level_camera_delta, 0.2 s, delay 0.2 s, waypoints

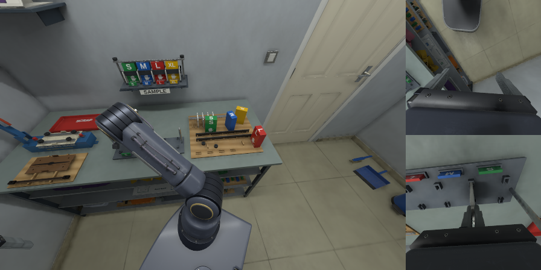R -434 647 526, -3 94 33, -99 0 -10, 5. L -469 436 -39, 0 100 0, -45 0 -89, 110. Base. Head -63 49. Camera 737, 0 75 66, 100 0 0

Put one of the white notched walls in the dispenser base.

R500502500500500500508 L500500501 B500500500 E501500
